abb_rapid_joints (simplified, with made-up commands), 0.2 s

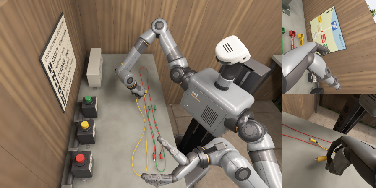R joints 22 128 -52 124 -58 77 51, 250 -399 71, 1 -33 -94, -74 63 -23, 0, tips 16 37 108, 24 52 109, 6 45 64, -14 43 56. L joints 37 63 -1 127 -125 60 -38, 547 96 414, 53 -85 8, -80 -46 39, 96, tips 17 13 122, 29 -106 123, 6 -107 125, -18 -107 121. Torso joints 584. Base. Camera 727 225 931, -43 -52 -73, -81 58 6
T_ROB_R: MoveAbsJ [22.2,127.8,-52.0,124.5,-57.7,76.9,50.6], v10, fine, tool0;
T_ROB_R: g_MoveTo 0.0;
T_ROB_R: Set_thumb [16.1,37.5,108.1];
T_ROB_R: Set_index [24.4,52.3,108.9];
T_ROB_R: Set_middle [5.6,44.9,63.6];
T_ROB_R: Set_ring [-13.6,43.0,56.1];
T_ROB_L: MoveAbsJ [37.0,62.8,-0.7,127.4,-125.2,60.2,-37.7], v10, fine, tool0;
T_ROB_L: g_MoveTo 96.0;
T_ROB_L: Set_thumb [16.8,12.7,121.9];
T_ROB_L: Set_index [29.1,-106.0,123.5];
T_ROB_L: Set_middle [5.6,-106.9,124.6];
T_ROB_L: Set_ring [-18.0,-107.0,121.0];
Set_torso [583.9];
Set_base [0.0,0.0,0.0];

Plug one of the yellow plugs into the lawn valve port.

T_ROB_R: MoveAbsJ [23.0,123.4,-46.6,125.8,-62.9,77.1,52.2], v200, fine, tool0;
T_ROB_R: Set_thumb [19.1,48.0,102.8];
T_ROB_R: Set_index [23.4,42.3,102.9];
T_ROB_R: Set_middle [5.6,45.0,63.7];
T_ROB_R: Set_ring [-13.4,42.7,56.2];
T_ROB_L: MoveAbsJ [37.0,62.8,-0.6,127.4,-125.1,60.1,-37.7], v10, fine, tool0;
Set_base [-0.2,0.0,0.0];
